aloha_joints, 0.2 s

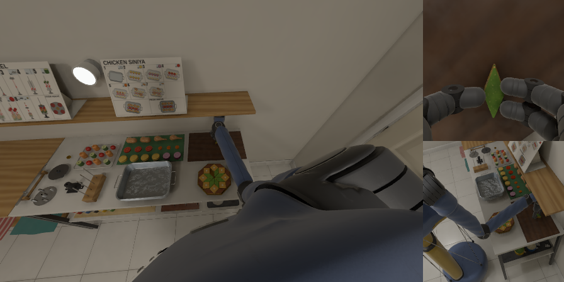R joints 14 9 7 90 25 -105 -50, 734 -437 42, 1 0 -100, 96 28 0, 17, tips 0 -21 158, 15 17 160, -15 19 160. Torso joints 930. Base. Head -29 52. Camera 122 -42 949, 54 -30 -79, -48 -88 0
[0.239, 0.152, 0.127, 1.563, 0.443, -1.837, -0.875, 0.11, 0.000, -0.021, 0.158, 0.015, 0.017, 0.160, -0.015, 0.019, 0.160, 0.930, 0.000, 0.000, 0.000, -0.500, 0.900]

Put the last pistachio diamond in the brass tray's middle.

[0.204, 0.148, 0.110, 1.611, 0.446, -1.858, -0.950, 0.01, 0.000, -0.018, 0.157, 0.015, 0.015, 0.159, -0.015, 0.017, 0.159, 0.930, 0.000, 0.000, 0.000, -0.498, 0.900]
